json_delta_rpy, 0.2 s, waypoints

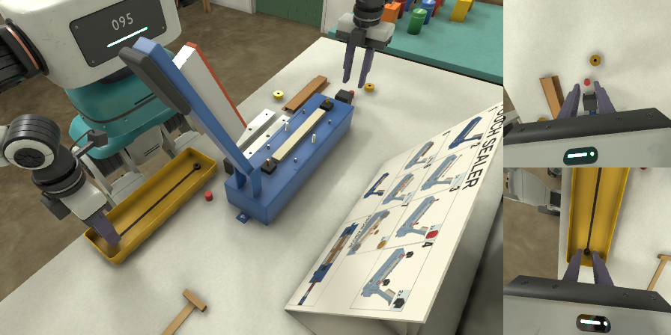R 347 -279 836, 0 0 -100, 100 8 0, 26. L 474 448 857, 0 0 -100, 100 7 0, 35. Camera 804 -300 1385, -48 46 -75, 74 67 -6

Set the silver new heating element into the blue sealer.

{"right": {"position": {"x": 12.6, "y": -6.6, "z": 17.1}, "rotation": {"roll": 0.2, "pitch": 0.0, "yaw": -0.3}}, "left": {"position": {"x": -0.4, "y": -0.5, "z": -0.2}, "rotation": {"roll": 0.0, "pitch": 0.0, "yaw": 0.5}}}
